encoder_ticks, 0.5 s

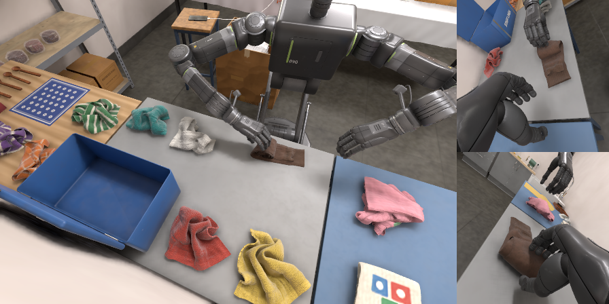R joints 70 60 -69 112 114 -42 -47, 452 -112 824, 8 37 -93, 19 91 38, 47, tips 15 16 124, 21 78 125, 4 78 125, -12 78 122, -28 80 109. L joints 96 58 -72 104 109 -72 -29, 478 189 927, 0 0 -100, -26 97 0, 55, tips 14 -12 125, 21 -82 125, 4 -82 126, -13 -82 122, -28 -85 109. Torso joints 182. Base. Camera 964 -108 1514, -53 -14 -84, -25 97 0
2840,2730,1262,3319,3340,1575,1513,47,15,16,124,21,78,125,4,78,125,-12,78,122,-28,80,109,3137,2709,1226,3236,3292,1230,1714,55,14,-12,125,21,-82,125,4,-82,126,-13,-82,122,-28,-85,109,182,0,0,2048

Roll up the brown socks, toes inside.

2809,2729,1262,3304,3371,1596,1454,47,15,16,124,21,78,125,4,78,125,-12,79,122,-28,81,109,3136,2709,1226,3236,3291,1230,1713,55,15,-11,125,21,-82,125,4,-82,126,-12,-83,122,-28,-85,109,182,0,0,2048
